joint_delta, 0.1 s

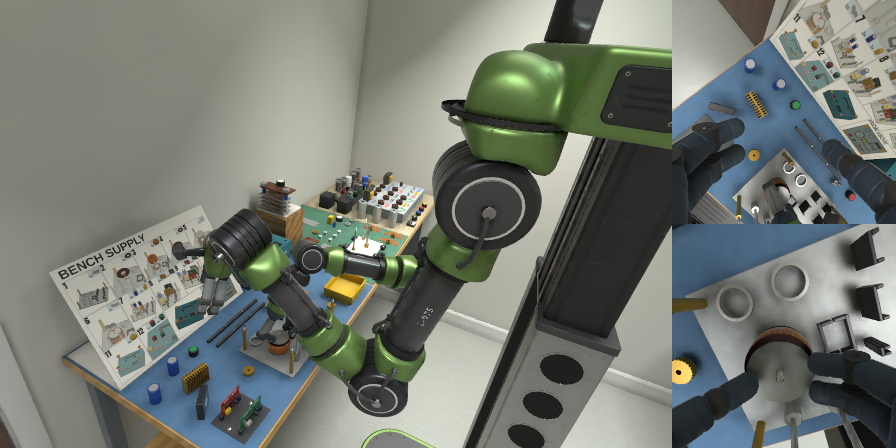R joints -37 8 96 22 -70 140, 457 105 846, 6 -1 -100, -26 -96 0, 34, tips 0 -27 129, 12 25 131, -12 25 131. L joints 15 6 133 36 -92 132, 534 268 1063, 37 4 -93, 67 -70 24, 62, tips 0 40 145, 12 -40 147, -12 -39 146. Torso joints 648. Base. Camera 67 709 1556, 36 -81 -46, -89 -44 9

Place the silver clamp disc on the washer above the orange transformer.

R501499493502508496485t500504498i500497499m500496499 L500500500500500500501t500499500i500500500m500500500 B500500500
